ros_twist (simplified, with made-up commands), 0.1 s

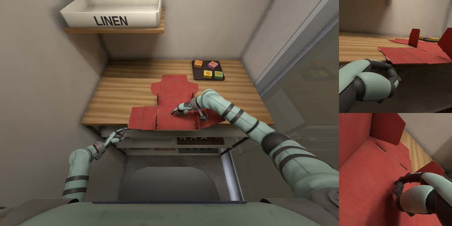R 463 -67 823, 2 9 -100, 29 95 9, 0, tips 27 66 79, 24 92 101, 5 34 53. L 334 227 788, 10 -82 -57, -99 -1 -17, 0, tips 28 -66 79, 24 -92 102, 4 -34 54. Base. Head 0 52. Camera 111 1 1390, 54 0 -84, 0 -100 0

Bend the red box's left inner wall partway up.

right_twist: {linear: {x: 0.000, y: 0.000, z: 0.000}, angular: {x: 0.00, y: 0.00, z: 0.00}}
right_gripper: {position: 0.000}
right_thumb: {thumb_x: 0.000, thumb_y: 0.000, thumb_z: 0.000}
right_index: {index_x: 0.000, index_y: 0.000, index_z: 0.000}
right_middle: {middle_x: 0.000, middle_y: 0.000, middle_z: 0.000}
left_twist: {linear: {x: 0.014, y: -0.020, z: 0.109}, angular: {x: 0.00, y: 0.00, z: 0.00}}
left_gripper: {position: 0.000}
left_thumb: {thumb_x: 0.000, thumb_y: 0.000, thumb_z: 0.000}
left_index: {index_x: 0.000, index_y: 0.000, index_z: 0.000}
left_middle: {middle_x: 0.000, middle_y: 0.000, middle_z: 0.000}
cmd_vel: {linear: {x: 0.000, y: 0.000}, angular: {z: 0.00}}
head: {pan: 0.00, tilt: 0.00}
